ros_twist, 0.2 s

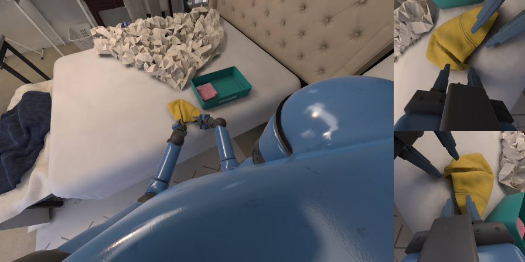R 539 -245 40, 74 35 -58, 67 -31 67, 31. L 553 -146 43, 73 -36 -58, -67 -26 -69, 44. Base. Camera 81 -29 809, 43 -22 -88, -45 -89 0

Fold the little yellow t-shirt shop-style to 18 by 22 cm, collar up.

right_twist: {linear: {x: 0.017, y: 0.004, z: -0.002}, angular: {x: 0.00, y: 0.00, z: 0.00}}
right_gripper: {position: 0.031}
left_twist: {linear: {x: 0.012, y: -0.005, z: 0.000}, angular: {x: 0.00, y: -0.02, z: 0.00}}
left_gripper: {position: 0.044}
cmd_vel: {linear: {x: 0.004, y: 0.000}, angular: {z: 0.01}}
